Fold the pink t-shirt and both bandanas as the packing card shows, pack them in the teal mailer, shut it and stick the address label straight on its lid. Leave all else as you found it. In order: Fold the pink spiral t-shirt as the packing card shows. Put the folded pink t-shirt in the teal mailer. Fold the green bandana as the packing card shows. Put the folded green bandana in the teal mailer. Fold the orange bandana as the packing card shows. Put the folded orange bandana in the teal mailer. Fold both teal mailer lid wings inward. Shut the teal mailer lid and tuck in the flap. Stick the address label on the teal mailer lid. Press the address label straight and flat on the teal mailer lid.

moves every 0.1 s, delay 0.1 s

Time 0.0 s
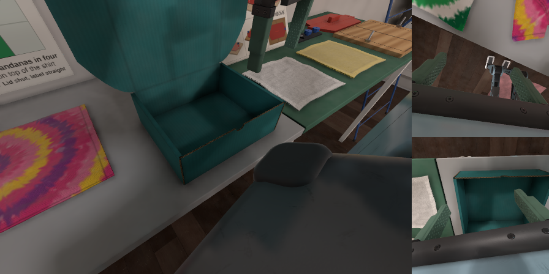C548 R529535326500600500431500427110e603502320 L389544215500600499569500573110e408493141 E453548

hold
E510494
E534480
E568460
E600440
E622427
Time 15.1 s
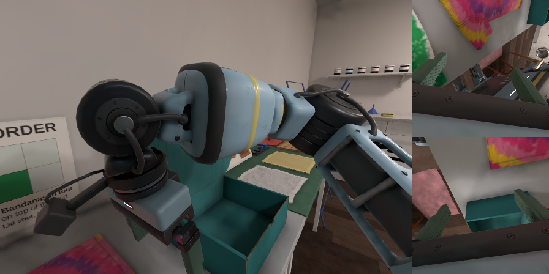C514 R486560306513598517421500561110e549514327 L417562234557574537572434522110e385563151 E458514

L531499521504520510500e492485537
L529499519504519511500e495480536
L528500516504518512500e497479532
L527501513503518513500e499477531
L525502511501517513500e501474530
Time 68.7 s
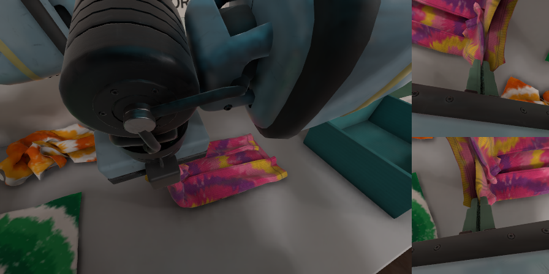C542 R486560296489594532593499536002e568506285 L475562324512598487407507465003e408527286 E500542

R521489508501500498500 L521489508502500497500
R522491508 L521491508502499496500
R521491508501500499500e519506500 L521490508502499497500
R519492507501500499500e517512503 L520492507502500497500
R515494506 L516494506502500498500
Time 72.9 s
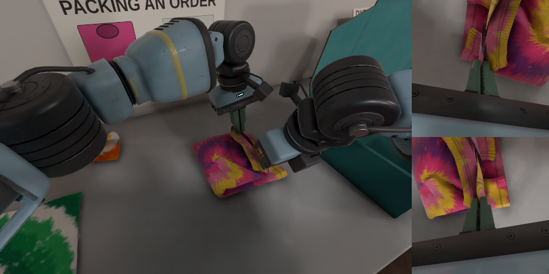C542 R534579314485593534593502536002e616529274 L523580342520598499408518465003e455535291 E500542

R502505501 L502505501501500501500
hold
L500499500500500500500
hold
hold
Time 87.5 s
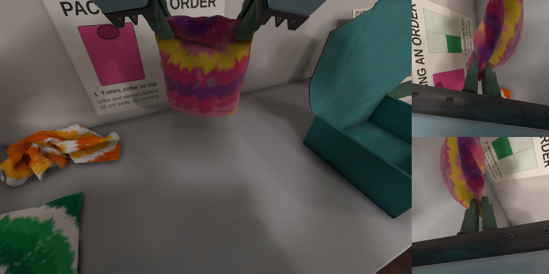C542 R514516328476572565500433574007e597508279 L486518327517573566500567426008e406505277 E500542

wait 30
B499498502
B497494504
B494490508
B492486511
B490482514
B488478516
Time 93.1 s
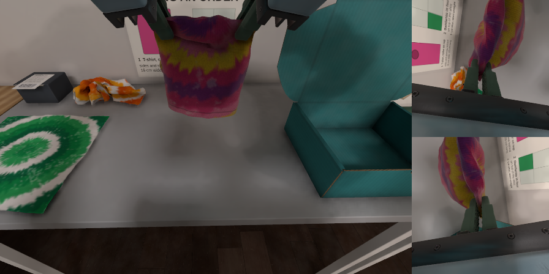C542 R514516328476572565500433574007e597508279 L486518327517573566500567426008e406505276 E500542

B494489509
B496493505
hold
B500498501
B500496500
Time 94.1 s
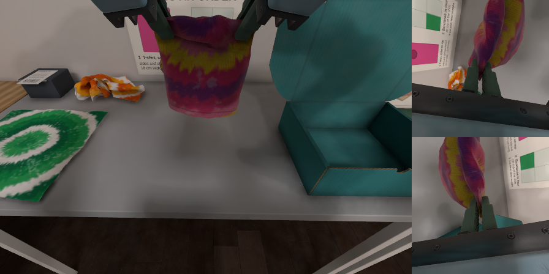C542 R514516328476572565500433574007e598508279 L486518327517573566500567426008e407505277 E500542

B500476500
B500473500
B500470500
B500468500
B500467500
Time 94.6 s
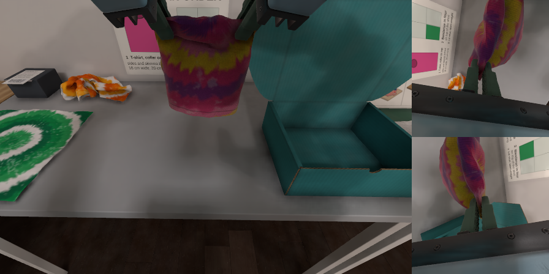C542 R514516328476572565500433574007e599508279 L486518327517573566500567426008e408505277 E500542

B500465500
B500464500
B500462500
B500462500
B500461501
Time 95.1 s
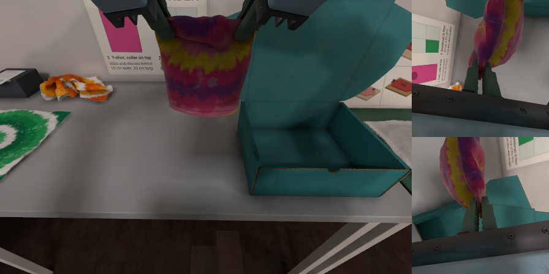C542 R514516328476572565500433574007e599508279 L486518327517573566500567426008e408505277 E500542

B500461501
B500461500
B500461500
B500462500
B500463500
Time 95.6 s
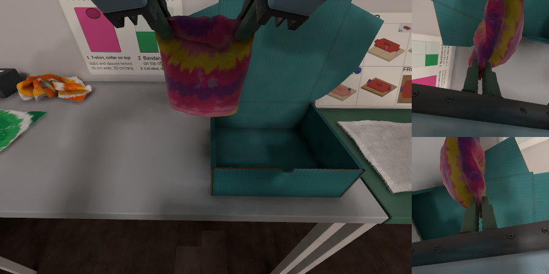C542 R514516328476572565500433574007e599508279 L486518327517573566500567426008e408505277 E500542

B500465500
B500466500
B500468500
B500470500
B500473500
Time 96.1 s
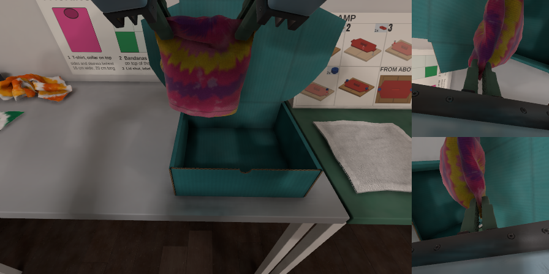C542 R514516328476572565500433574007e598508279 L486518327517573566500567426008e407505277 E500542

B500476500
B500479500
B500481500
B500484500
B500488500
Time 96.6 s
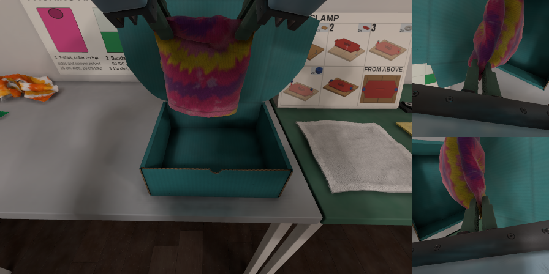C542 R514516328476572565500433574007e597508279 L486518327517573566500567426008e407505277 E500542

B500492500
B500495500
hold
hold
hold
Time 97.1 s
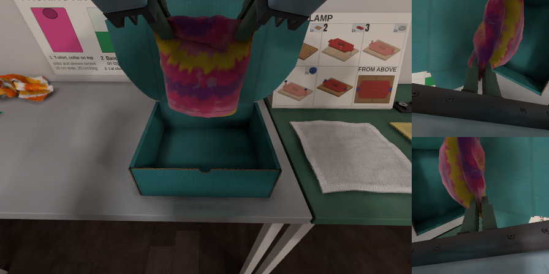C542 R514516328476572565500433574007e597508279 L486518327517573566500567426008e406505277 E500542

hold
hold
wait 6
R500505501 L500505501
R500510503 L500510503
R500514505 L500514505
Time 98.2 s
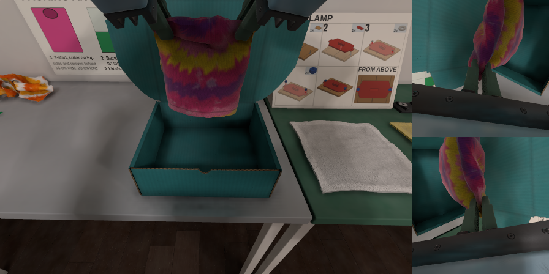C542 R514518328476572565500433574007e597509279 L486519328517573566500567426008e406507278 E500542

R499516505 L499516506500501500500
R499518505 L499518507
R500520506500501500500 L499520507
R500521506 L500520507
R500520506 L499520507500501500500
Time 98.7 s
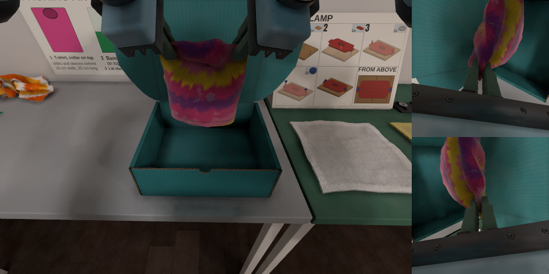C542 R514527331476572565501433574007e598514281 L485528331517573566500567426008e404512279 E500542

R500519506 L499519506
R500517505 L500518506
R500516504 L500516505e497506501
R500515504 L500515505e498505501
R499515504 L500514504e498505501
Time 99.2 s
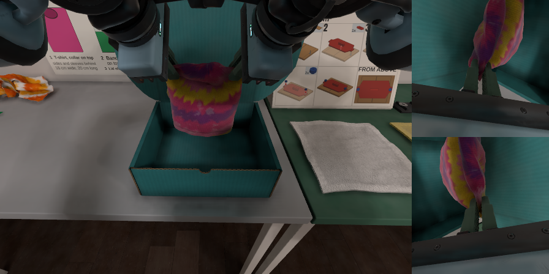C542 R514537334477572565501433574007e599519283 L485538334518573566499567426008e402517281 E500542

R499514504 L500514504e499507502
R500514504 L500513504
R501513504 L500513504
R500511504 L500511504
R500510504 L500510505
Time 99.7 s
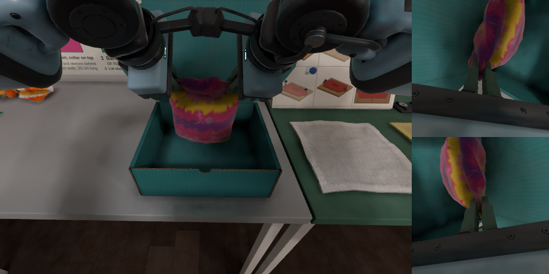C542 R514544336477572565501433574007e599523283 L485545337518573566499567426008e402521282 E500542

R500509506 L500510506
R500509508499500500500 L500509508
R500508509498500500500 L500508510499500500500
R500507510498500500500 L500507510498500499500
R500506509 L500505508498500499500
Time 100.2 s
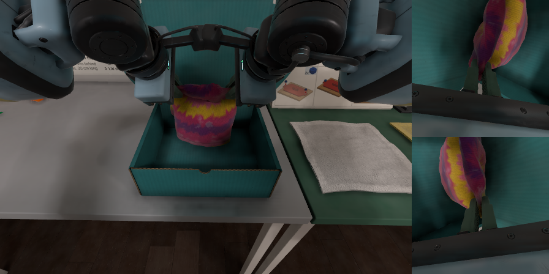C542 R514549340477573564501435576007e599526285 L485550341518574565499566425008e403524283 E500542

R500505507499500500500 L500503506498499500500
L500502503
L500501501500500500500
hold
hold
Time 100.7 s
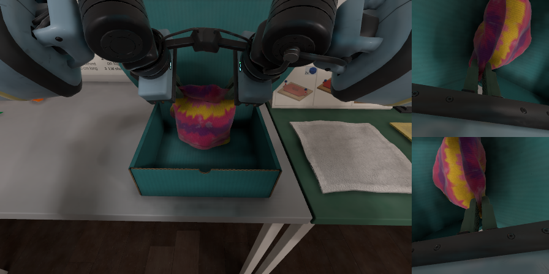C542 R514551343477574563501436576007e598527285 L485552343518575563499564423008e403525283 E500542

hold
hold
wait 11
R500497501 L500497501
R500494502501500500500e499494499 L500493502501500500500
R500491502502500500500 L500491503502500500500
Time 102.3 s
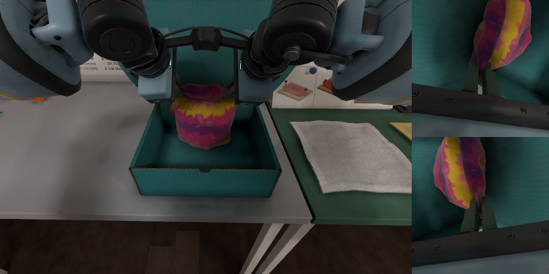C542 R514550343477574563501435576007e598526285 L485551344518575563499565424008e404524283 E500542

R500490502 L500490503502500500500
R500492503501500500500 L500491502502499500500
R500494503502500500500 L500494502
R500498502 L500499502501500500500
R500501501 L500502502
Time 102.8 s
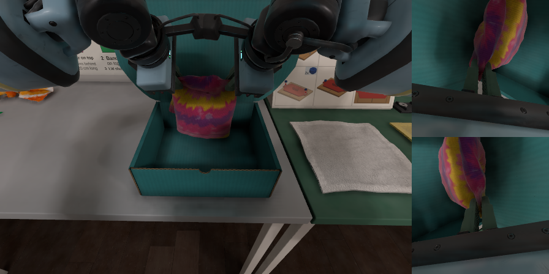C542 R514546344477572566501433574007e598524285 L485547345518573566499567426008e404523283 E500542

R500505501 L500505501
R500507501 L500507501
R500508500 L500508501
R500508500 L500508500
R500508498499499500500 L500507498e498500499
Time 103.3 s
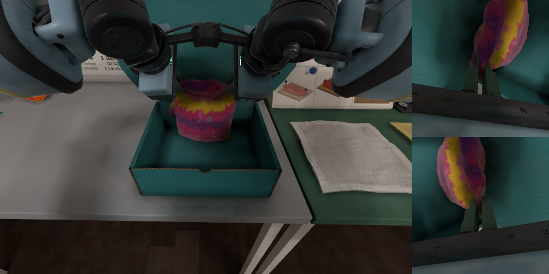C542 R514549345477572566501433574007e598526285 L485551345518573566499567426008e404525284 E500542

R500508495 L500507495499500499500
R500508492498500500500 L500507492497500499500
R500508490496500500500 L500509490496500500500
R500509488496500500500 L500509488496500500500
R500509487496500500500 L500510487496500500500
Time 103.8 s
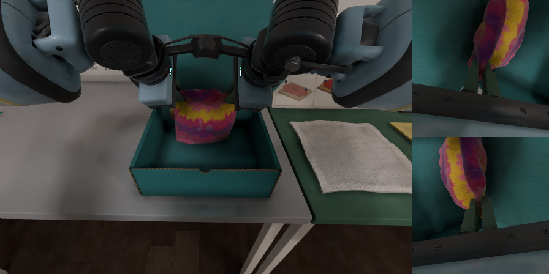C542 R514554340476575562501437577007e599528285 L485555341519576562499563423008e403525283 E500542

R500510487495500499500 L499510487495499500500
R499512486493500499500 L499512486493499500500
R499513484492500500500 L500513484492500500500
R500513483492500501500 L500514483492500500500
R500513483492500500500 L500513483492500500500
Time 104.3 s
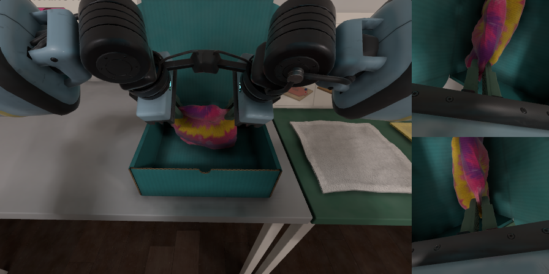C542 R514560332476582552501446584007e600530285 L485561333518583553499554416008e402528283 E500542

R500513484492500500500e500501500 L500512484492500500500
R500510487493500500500 L500510487493500500500
R500507490494500500500 L500508490494500500500
R500505494 L500504494
hold
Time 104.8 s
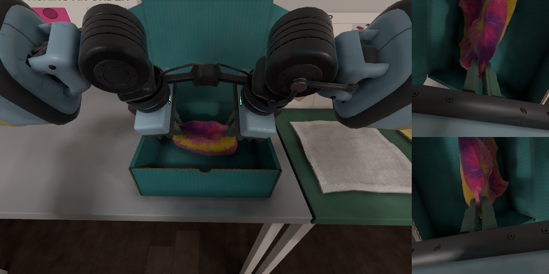C542 R514565326476587543501456590007e600531285 L485566326518588543499544410008e401529283 E500542

L500500500
hold
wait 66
R500504496496500500500 L500504496496500500500
R500509492493500500500 L500509492492500500500e502500501
R500513489490500500500 L500514489490500500500
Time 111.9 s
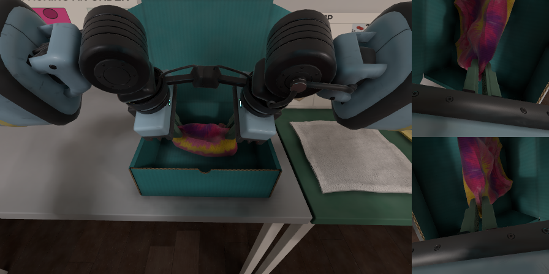C542 R514567324476589539501461592007e600531285 L485568325518591538499539408008e402529284 E500542

R500515487488500500500 L500515488488500500500
R500515488488500500500 L500515488487500500500
R499515489488500500500 L500515489488500500500
R499515491488500500500 L499515491489500501500
R500514492489500500500 L499515492489500501500
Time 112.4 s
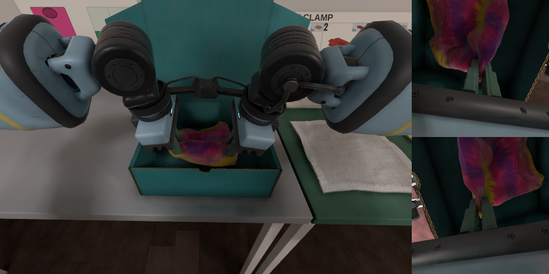C542 R514575318476595518502482598007e599536286 L485576319518597518498519402008e403533285 E500542

R500514493490500500500 L500514494490500500500
R500513495491500501500 L500513494491500500500
R500512496492500501500 L500511495492500500500
R501508497494500500500 L500509497493500500500
R500505498496500500500 L500505499
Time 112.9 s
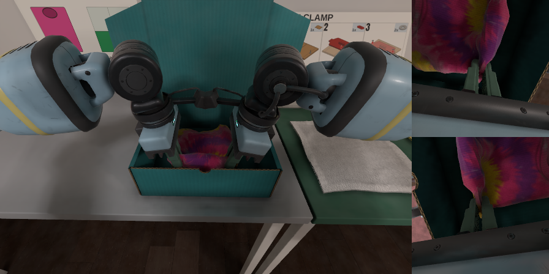C542 R514581316476597503501497600007e598540287 L485582316517598502498502400008e404538286 E500542

R500502499e499497500
hold
hold
hold
L500500500
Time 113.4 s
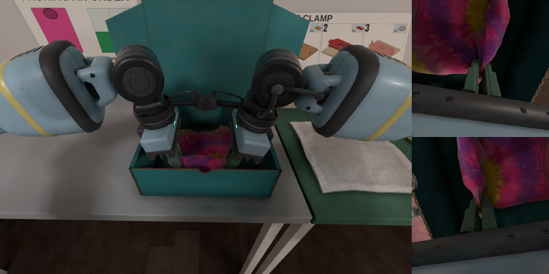C542 R514582316475597502502499600007e598540287 L485583316517598501498502400008e404538286 E500542

R500500499500500500504 L500500499500500500510
L500500499500500500504
R500500498499500500512 L500499498499500500515
R500499498 L500499497
R500499497499500500511 L500499497499500500521
R500499497 L500499497
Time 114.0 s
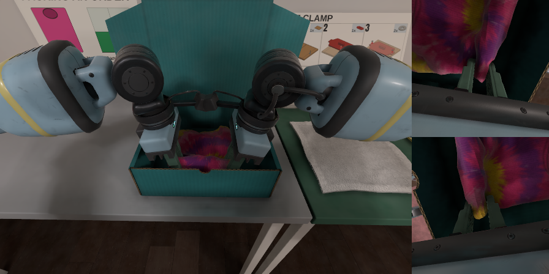C542 R514582315475597501502499600029e598540287 L485583315517598501498501400029e404538286 E500542

R500497497 L500497497
R500494497 L500494497
R500490496500500500503 L500490497500500500503
R500485496 L500486496
R500482497 L500482496e500489499
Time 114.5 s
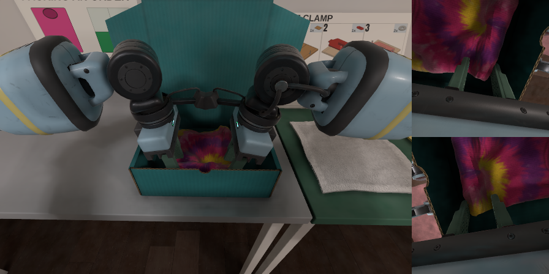C542 R514579313475597500502500600037e598538287 L485579313517598500498501400037e404536286 E500542

R500481497 L500481497e501487499
R500480498 L500480498e501489499
R501479500501500500500 L499479499e501490499
R502478500502500500503 L498477500502500500503e500487498
R504476501503500499500 L496476500503500500500
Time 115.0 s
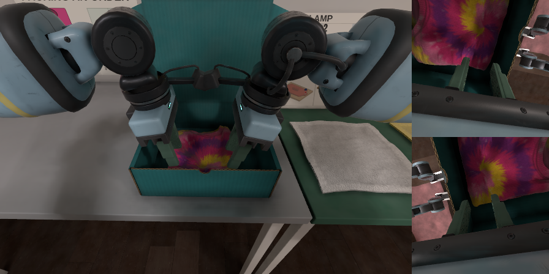C542 R514568312475597501501499600037e598532286 L485569312517598501498501400037e404530285 E500542

R505473501504500499500 L495474500504500500500
R505473501505500500500 L495474501505500500500
R506475501505500500500 L495474501505500500500
R505477501505500500500 L495476501505500500500
R504480501504500500500 L495480501504500500500
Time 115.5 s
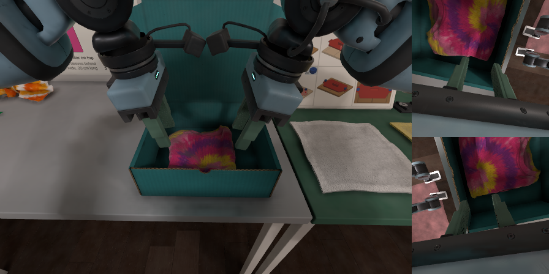C542 R517554312476597509501491600040e599525284 L482555312518598509498509400040e403523283 E500542

R504484501503500500500 L496484501504500500500
R503489501502500500500 L498489501
hold
hold
hold
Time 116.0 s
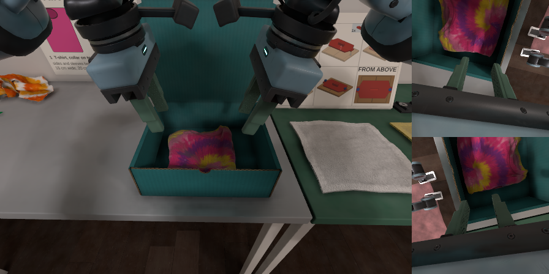C542 R518548312476596513501486599040e600523283 L481549313518598513498514401040e402521282 E500542

hold
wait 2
B500502500
B500504500
B501506500
B501508500
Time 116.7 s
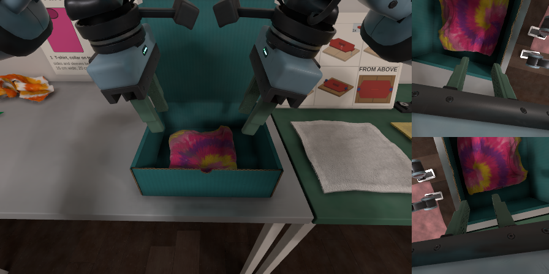C542 R518548312476596513501487599040e600523283 L481549313517598513498514401040e402521282 E500542

B501510500
B501511500
B501512500
B501514499
B501516499
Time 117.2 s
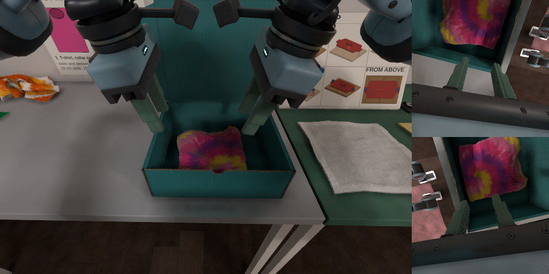C542 R518548312476596513501487599040e600523283 L481549313517598513498514401040e402521282 E500542

B501517500
B501518500
B502520500
B502522500
B502523500
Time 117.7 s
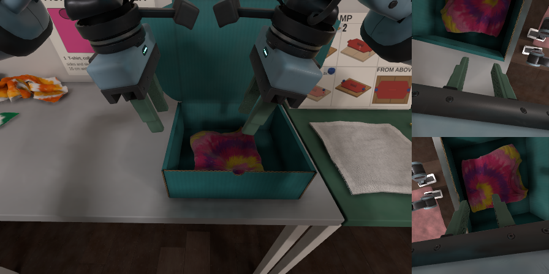C542 R518548312476596513501487599040e600523283 L481549313517598513498514401040e402521282 E500542

B502525499
B502526499
B502527499
B502528500
B502530500
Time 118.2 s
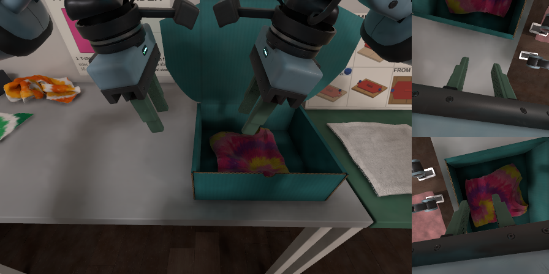C542 R518548312476596513501487599040e600523283 L481549313517598513498514401040e402521282 E500542

B503531500
B503532499
B503533499
B503534499
B503535500
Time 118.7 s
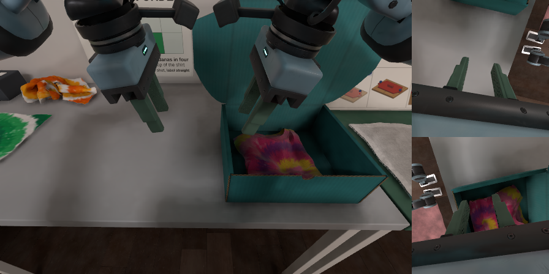C542 R518548312476596513501487599040e600523283 L481549313517598513498514401040e402521282 E500542

B503536500
B503536499
B503537499
B503538499
B503539499
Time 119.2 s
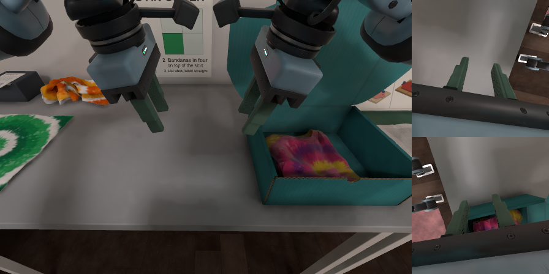C542 R518548312476596513501487599040e600523283 L481549313517598513498514401040e402521282 E500542

B503539499
B503540500
B503540500
B503541499
B503541499
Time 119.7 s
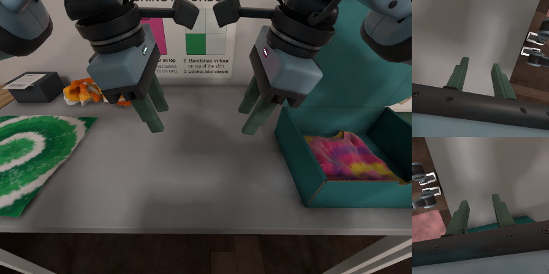C542 R518548312476596513501487599040e600523283 L481549313517598513498514401040e402521282 E500542

B503541499
B504541500
B504541500
B503541499
B503541499
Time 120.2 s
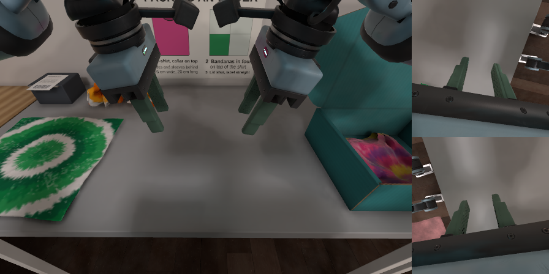C542 R518548312476596513501487599040e600523283 L481549313517598513498514401040e402521282 E500542

B503541499
B503541499
B503541499
B504540500
B504540500
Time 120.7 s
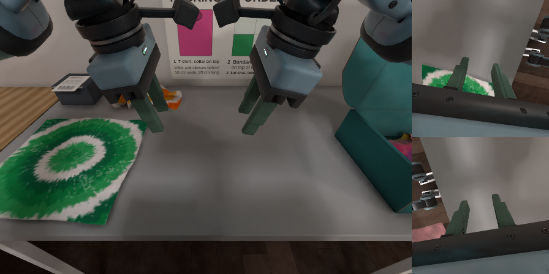C542 R518548312476596513501487599040e600523283 L481549313517598513498514401040e402521282 E500542

B503540499
B503539499
B503538499
B503537500
B503537500
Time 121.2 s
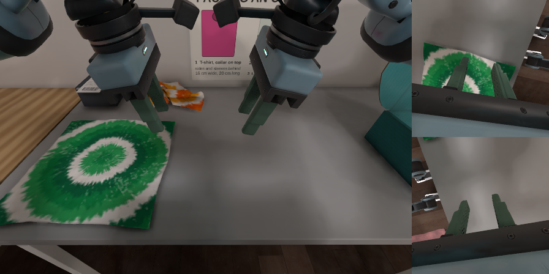C542 R518548312476596513501487599040e600523283 L481549313517598513498514401040e402521282 E500542

B503536499
B503535499
B503534499
B503533500
B502532500
